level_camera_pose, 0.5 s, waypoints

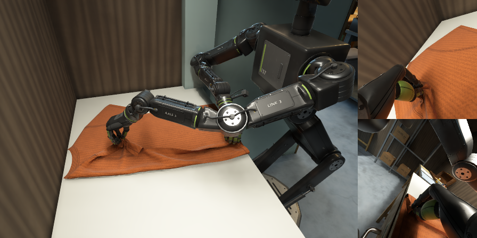R 225 638 726, 8 92 -38, 20 -39 -90, 0, tips 12 41 124, 22 49 125, 2 50 127, -13 47 122, -28 49 109. L -236 612 714, -7 100 2, 98 8 -19, 0, tips 17 -38 125, 22 -52 126, 3 -46 125, -12 -47 122, -27 -49 110. Base. Camera 800, -1 59 81, 100 1 0
R556659431508592462520461410000t500500500i500500500m500500500r500500500l500500500 L441653428493600502598508481000t500500500i500500500m500500500r500500500l500500500 B500500500

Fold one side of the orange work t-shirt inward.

R556663432509591459519458411000t508541476i496477488m503485492 L441662429491600503596509473000t504457476i496527487m502510494r500499500
